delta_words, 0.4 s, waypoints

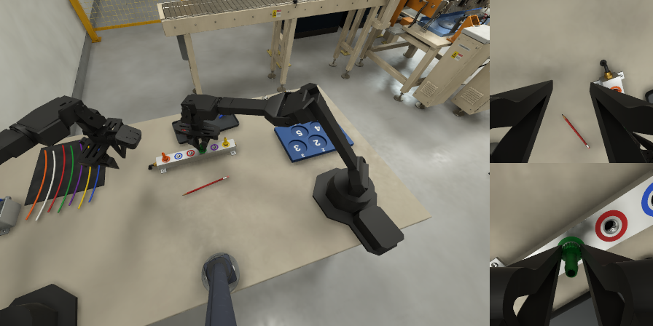R -161 611 495, 0 100 0, -98 0 20, 19. L -368 503 355, 1 100 1, 14 -1 99, 38. Camera 657, 0 82 57, 100 0 0

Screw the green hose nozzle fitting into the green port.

R right 0 cw 48 close 4 L right 0 tipaway 0
